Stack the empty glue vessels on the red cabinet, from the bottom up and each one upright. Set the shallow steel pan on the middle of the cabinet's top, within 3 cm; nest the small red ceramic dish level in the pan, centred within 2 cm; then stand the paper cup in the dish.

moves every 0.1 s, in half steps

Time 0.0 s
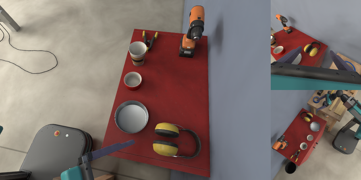C564 R498608247573560534535511407128e424572231

hold
R500510513499498497500
R498524529497498497460
R497542548495496496460
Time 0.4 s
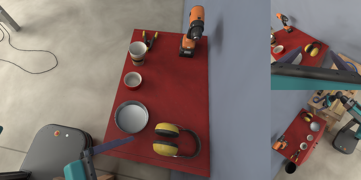C564 R497611251573559534536509407126e423574233

R496558563494494493460
R495568573496492494460
R493570576501492498460
R494568574506494502470
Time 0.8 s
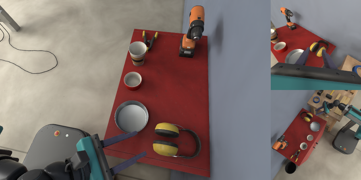C564 R496626267573557537541506409046e421587244

R495568573509496503500
R495560566513498505500
R495548554513498505500
R496536539511498506500
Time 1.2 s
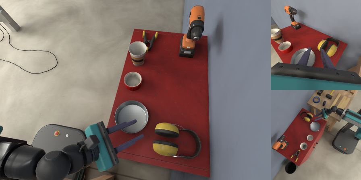C564 R495638279571556543542516411046e421598252

R497526526507498505500
R498514516506500502500
hold
R499500502
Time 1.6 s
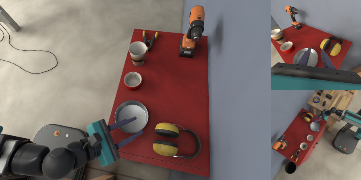C564 R494641282570556545542519411046e421601254

hold
R500500500
R502514501
R506534502
R509554503
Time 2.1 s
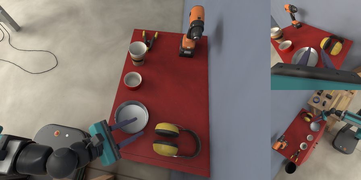C564 R495646283570556545542519411046e421604254

R511570504
R509570503
R509562503
R508546503
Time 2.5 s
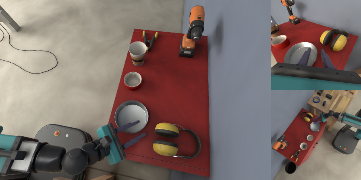C564 R497660283570556545542519411046e424616255

R503530503499500502460
R501518503499500502460
R502510501500500500460
hold
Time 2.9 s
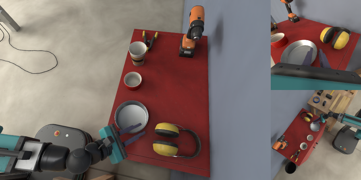C564 R498663284569556545542519411016e425620255

R500500500500500500473
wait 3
R500498500
hold
hold
R500496500
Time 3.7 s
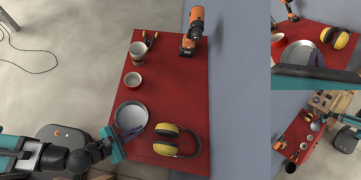C564 R498663284569556545542519411006e425620255

R500484500
R501468503
R505450508
R512440515
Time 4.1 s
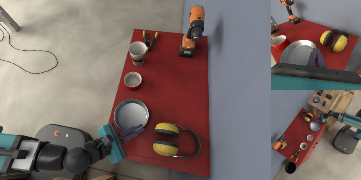C564 R498657284569556545542519411006e425614256

R518442521
R523452525
R523470524
R518484520
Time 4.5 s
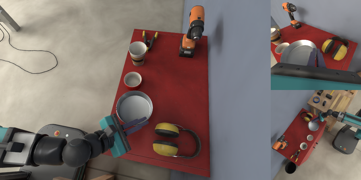C564 R503647289569556545542519411006e429606259

R508492512
hold
R500498500
hold
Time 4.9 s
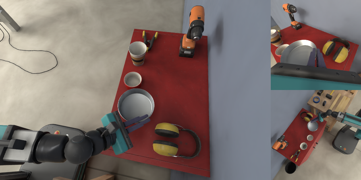C564 R504646291569556545542519411006e430606261

R503500503
R517504513500502500500
R534508523
R554512539500502500500
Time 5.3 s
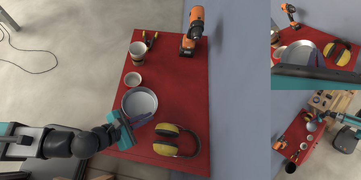C564 R509647294570556544541519411006e434606263

R567514550
R573518561500502500500
R573518568
R567518574500502500500
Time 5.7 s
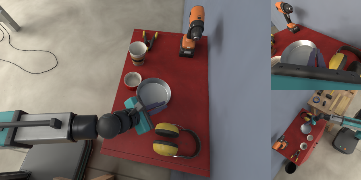C564 R524651308570556543540519410006e448609274

R557518576
R548518577503502499500
R539520572503502499500
R527530553500502500500
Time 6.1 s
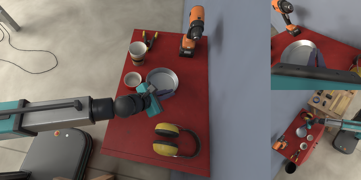C564 R534656324571556542539519410006e459613289

R516538532
R505536515
R500526504
R499514502
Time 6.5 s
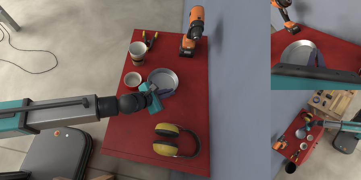C564 R535663327571556542538519410006e461620293

R500508500500500500534
hold
hold
R500500500
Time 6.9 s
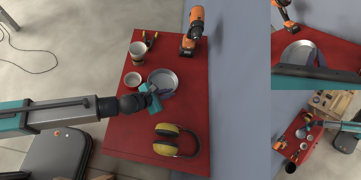C564 R535663327571556542538519410012e461621293

hold
hold
hold
hold
R498478499
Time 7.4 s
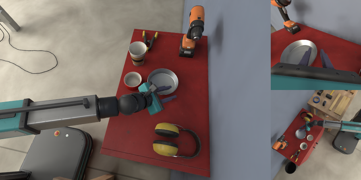C564 R535663327571556542538519410040e461621293

R492456499
R480432501
R466422506498498499500
R437440520495494496500
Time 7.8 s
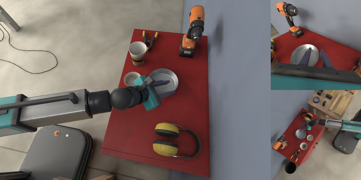C564 R530649327571556542539518410040e457609293

R412468531491492495540
R401488538489492494540
R400498540488490493540
R402504541489490494540
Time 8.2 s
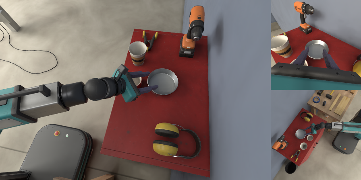C564 R508646335571556542546508412074e437606299

R404504539489490494540
R417502535491492495540
R430502527492494497522
R450502520496494499500
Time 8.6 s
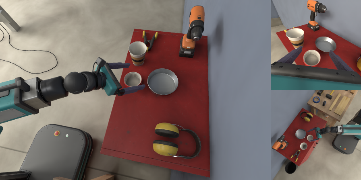C564 R493647341571556542550502414124e419606304

R469502514496496499500
R484500509498498499500
hold
hold
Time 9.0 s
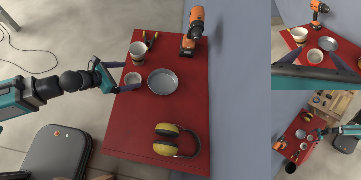C564 R488647343571556543552500414124e415606305

hold
R506516502
R509532503
R511544506
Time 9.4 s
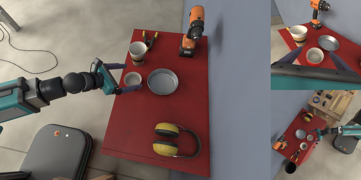C564 R490652344571556543552500415124e416609305

R511546506
R511544506
R509536505500500500460
R505528504500500500460
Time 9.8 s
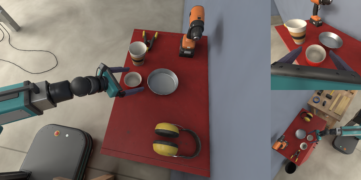C564 R492660345571556543552500414124e419617306

R503518503500500500460
R502510501500500500460
R502504501500500500460
R500500500499500502490
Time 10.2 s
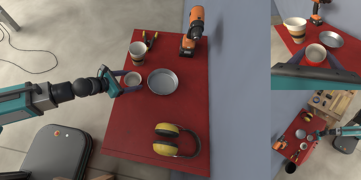C564 R492662345571556543552500414088e419619306

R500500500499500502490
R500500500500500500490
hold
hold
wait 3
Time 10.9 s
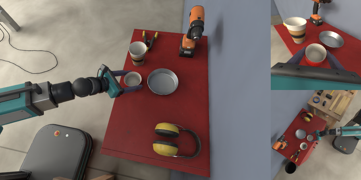C564 R492662345571556543552500414088e419619307

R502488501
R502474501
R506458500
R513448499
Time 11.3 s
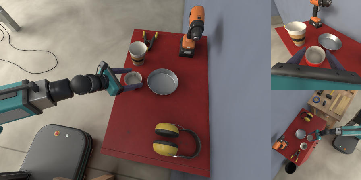C564 R493656345571556543552500414089e420614307

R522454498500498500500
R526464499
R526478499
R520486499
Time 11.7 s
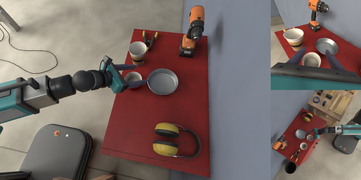C564 R498649345570556543553500415089e425608306

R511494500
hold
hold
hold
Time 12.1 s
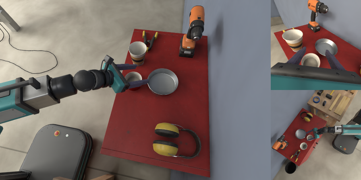C564 R499648345570556543553500415083e426607306

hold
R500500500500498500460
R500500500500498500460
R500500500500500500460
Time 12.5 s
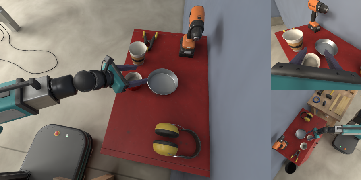C564 R499648345570556544553500415078e426607306

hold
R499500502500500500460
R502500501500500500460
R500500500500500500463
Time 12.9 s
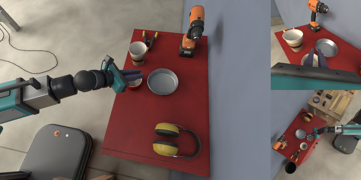C564 R499648345570556544553500415006e426607306

R500500500
R500500500500500500540
R500500500500500500540
R500500500500500500540
R500500500500500500540
R500500500500500500540
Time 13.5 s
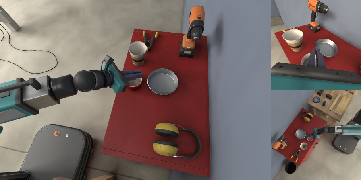C564 R499648345570556544553500415016e426607306

R500500500500500500540
R500500500500500500540
R500500500500500500540
R500500500500500500540
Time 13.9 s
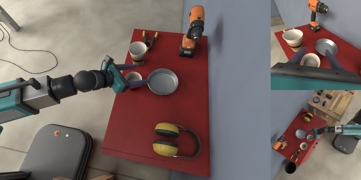C564 R499648345570556544553500415097e426608306

R500500500500500500527
hold
hold
R499500502
R495512502
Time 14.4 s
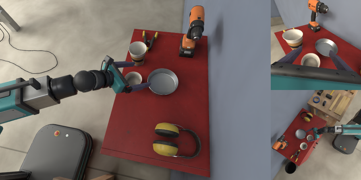C564 R499648345570556544553500415124e426608306

R487526501
R480536501500502500500
R478542502
R478542502
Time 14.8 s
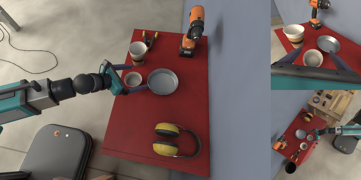C564 R495656345571556543552500415124e422614306

R482534502500500500460
R487526500500500500460
R491518501500500500460
R496510500
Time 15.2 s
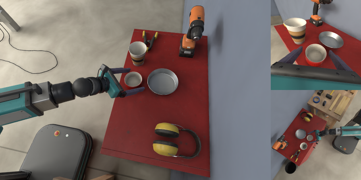C564 R492662345571556543552500415109e419619306

R498504499499500502460
R500500500499500502460
R500500500500502500490
R500500500500502500490
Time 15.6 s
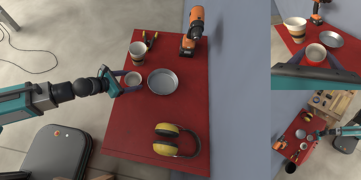C564 R492662345571556543552500414088e419619307

R500500500500500500490
hold
hold
R500488500
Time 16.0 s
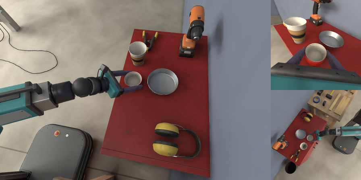C564 R492662345571556543552500414088e419619307

R502474501
R506458500
R513448499
R522452498500498500500
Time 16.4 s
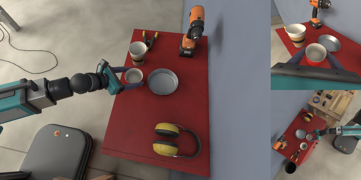C564 R494653345571556543552500415088e420612307

R527462497
R526474499
R519484501
R511494500
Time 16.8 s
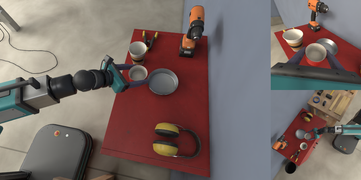C564 R499648345570556543553500415088e426607306

hold
hold
R497498501
R502498501
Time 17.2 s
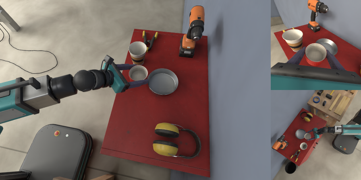C564 R499648345570556543552500415088e426607306

R518498498500498500500
R537496497
R559496496500496500500
R574496495501496498500
